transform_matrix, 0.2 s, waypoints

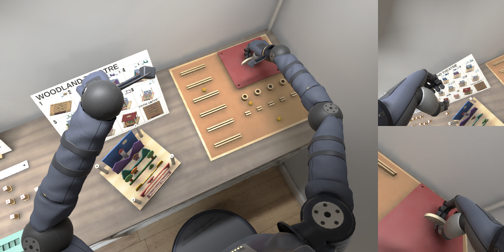R 664 -582 44, 8 -1 -100, 98 -19 9, 19, tips 15 30 125, 24 64 125, 7 64 125, -10 40 66, -22 39 59. L 610 25 446, 0 0 -100, -100 0 0, 30, tips 15 -24 124, 21 -69 126, 4 -69 125, -12 -70 122, -27 -72 109. Base. Camera 249 27 1083, 28 -19 -94, -56 -83 0
right matrix: 0.191 0.978 0.085 0.664 0.982 -0.190 -0.014 -0.582 0.003 0.086 -0.996 0.044; gripper: 0.019; thumb: 0.015 0.030 0.125; index: 0.024 0.064 0.125; middle: 0.007 0.064 0.125; ring: -0.010 0.040 0.066; little: -0.022 0.039 0.059
left matrix: 0.000 -1.000 -0.001 0.610 -1.000 0.000 0.000 0.025 0.000 0.001 -1.000 0.446; gripper: 0.030; thumb: 0.015 -0.024 0.124; index: 0.021 -0.069 0.126; middle: 0.004 -0.069 0.125; ring: -0.012 -0.070 0.122; little: -0.027 -0.072 0.109
base: 0.000 0.000 0.000

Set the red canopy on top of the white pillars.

right matrix: 0.191 0.978 0.086 0.664 0.981 -0.191 -0.015 -0.583 0.002 0.087 -0.996 0.044; middle: 0.007 0.064 0.126; little: -0.021 0.039 0.059
left matrix: 0.000 -1.000 -0.001 0.610 -1.000 0.000 0.001 0.025 -0.001 0.001 -1.000 0.446; gripper: 0.029
